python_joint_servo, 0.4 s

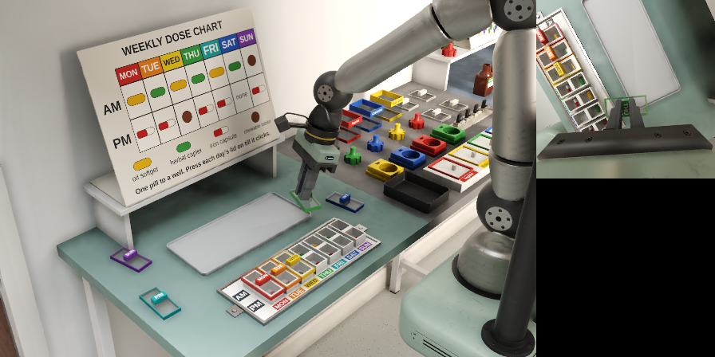R joints -8 2 16 127 15 40 -54, 387 194 935, 10 24 -97, 92 -38 0, 11. Torso joints 421. Base. Camera -356 1006 1616, 62 -60 -51, -70 -72 -1
arm.servo_j([-0.135, 0.036, 0.281, 2.224, 0.261, 0.705, -0.950])
arm.gripper.move(0.011)
torso.move(0.421)
base.move(0.000, 0.000, 0.000)

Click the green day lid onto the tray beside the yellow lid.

arm.servo_j([-0.259, 0.006, 0.405, 2.258, 0.291, 0.726, -1.036])
arm.gripper.move(0.007)
